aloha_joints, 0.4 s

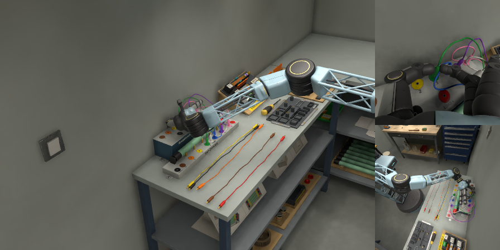R joints 21 89 67 68 28 -78 8, 1075 -39 125, 71 -60 -37, -60 -79 15, 8, tips 0 -17 157, 30 121 160, 0 14 161, -30 124 158. Torso joints 603. Base. Camera 141 1331 1099, 46 -71 -52, -86 -51 -7
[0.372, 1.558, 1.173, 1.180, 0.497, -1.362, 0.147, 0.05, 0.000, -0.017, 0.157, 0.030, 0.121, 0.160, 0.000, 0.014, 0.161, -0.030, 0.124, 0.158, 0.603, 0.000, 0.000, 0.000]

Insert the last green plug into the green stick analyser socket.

[0.363, 1.575, 1.162, 1.162, 0.489, -1.350, 0.158, 0.00, 0.000, -0.001, 0.147, 0.030, 0.111, 0.168, 0.000, -0.016, 0.140, -0.030, 0.111, 0.168, 0.603, 0.000, 0.000, 0.000]
